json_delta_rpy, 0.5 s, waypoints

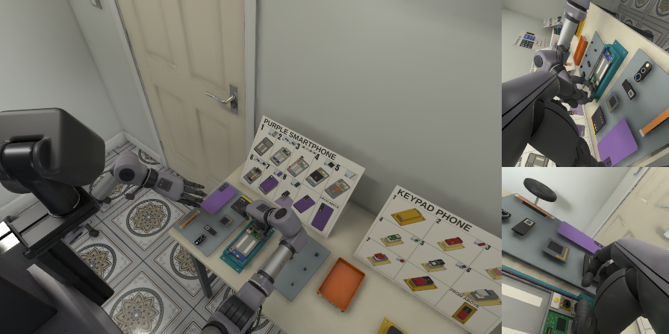R 586 -10 27, 0 21 -98, 18 96 20, 7, tips 17 31 107, 22 63 109, 5 44 74, -11 40 66, -27 38 59. L 470 189 143, 57 -1 -82, -10 99 -8, 96, tips 15 12 123, 26 -105 124, 5 -106 125, -16 -106 122, -40 -102 103. Base. Camera 143 -369 1021, 50 41 -76, 64 -77 1

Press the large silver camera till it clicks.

{"right": {"position": {"x": 1.6, "y": -13.8, "z": 20.7}, "rotation": {"roll": 0.0, "pitch": 0.1, "yaw": 0.0}, "grip": 0.09, "thumb": {"thumb_x": -2.0, "thumb_y": -2.0, "thumb_z": 2.0}, "index": {"index_x": -0.3, "index_y": -0.1, "index_z": -0.1}, "middle": {"middle_x": 0.0, "middle_y": -0.1, "middle_z": -0.2}, "ring": {"ring_x": -0.2, "ring_y": 0.1, "ring_z": -0.3}, "little": {"little_x": 0.0, "little_y": 0.0, "little_z": 0.1}}, "left": {"position": {"x": -0.5, "y": 0.4, "z": -0.1}, "thumb": {"thumb_x": -0.1, "thumb_y": 0.0, "thumb_z": 0.0}, "index": {"index_x": 0.0, "index_y": 0.1, "index_z": 0.0}, "middle": {"middle_x": 0.0, "middle_y": 0.1, "middle_z": 0.0}}}
